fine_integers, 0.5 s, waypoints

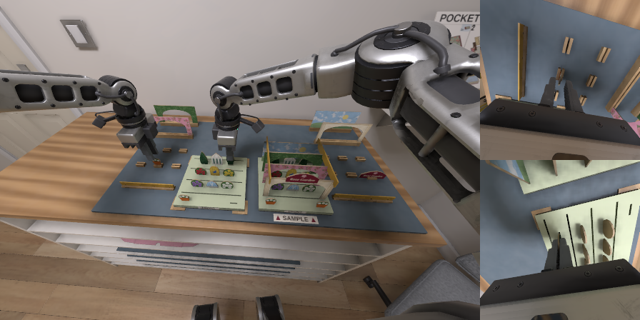R 499 -13 929, 0 0 -100, -99 17 0, 2. L 532 245 932, 0 0 -100, 99 -16 0, 18. Base. Head -6 46. Camera 120 -8 1300, 69 -7 -72, -10 -100 0
49937,-1303,92941,-20271,23969,-4,211,53196,24475,93168,23948,20308,27,1812,0,0,0,-985,8005

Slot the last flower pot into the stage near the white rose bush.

49848,-1441,92904,-20267,23959,-12,11,53239,24473,93010,23963,20300,23,1812,1,2,1,-989,8000
